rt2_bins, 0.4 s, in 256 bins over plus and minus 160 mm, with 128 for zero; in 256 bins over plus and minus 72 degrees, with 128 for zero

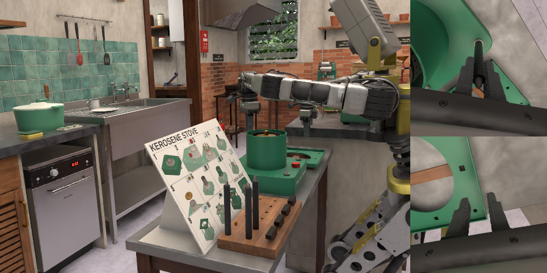R 343 -349 868, 0 0 -100, -1 -100 0, 26. L 514 -30 936, 0 0 -100, 60 -80 0, 15. Base. Camera 35 1324 1207, 44 -87 -20, -90 -44 -4

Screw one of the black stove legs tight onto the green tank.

0 128 128 128 128 128 128 194 128 128 128 128 128 43 255 128 128 128
